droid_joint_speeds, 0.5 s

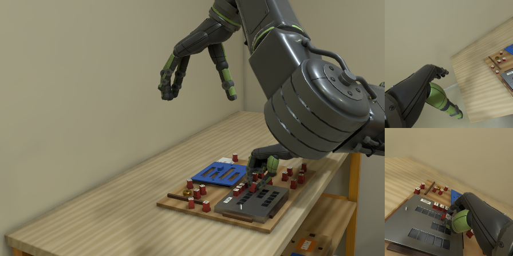R joints 54 34 -80 132 5 -97 98, 432 -64 56, 31 18 -93, 94 -21 27, 1, tips 16 36 124, 17 59 125, 7 45 63, -10 43 56, -22 42 51. L joints 115 57 -71 109 -93 100 -130, 442 254 369, 0 0 -100, -100 0 0, 96, tips 15 12 123, 21 -106 124, 4 -106 125, -13 -107 122, -28 -104 102. Torso joints 421. Base. Camera 147 936 515, 40 -87 -27, -91 -41 -5

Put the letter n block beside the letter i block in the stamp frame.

[0.23, -0.27, 0.10, -0.34, 0.65, -0.30, -0.32, 1.00, 0.002, -0.005, 0.002, 0.000, 0.005, 0.001, 0.000, 0.000, 0.000, 0.000, 0.000, 0.000, 0.000, 0.000, 0.000, 0.01, 0.00, 0.00, 0.00, 0.00, 0.01, 0.00, 0.00, 0.000, 0.000, 0.000, 0.000, 0.000, 0.000, 0.000, 0.000, 0.000, 0.000, 0.000, 0.000, 0.000, 0.000, 0.000, -0.002, 0.000, 0.000, 0.000]
